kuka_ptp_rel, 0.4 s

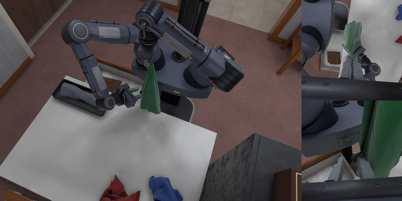R joints 27 52 28 107 -7 77 -134, 276 -122 965, -75 42 -50, 49 87 0, 34. L joints -16 51 86 76 -51 115 -172, 306 -76 1272, 0 0 -100, 100 9 0, 2. Torso joints 590. Base. Camera 800 98 1940, -45 -13 -88, -36 93 5

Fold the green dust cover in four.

L: GRIP(0.4)
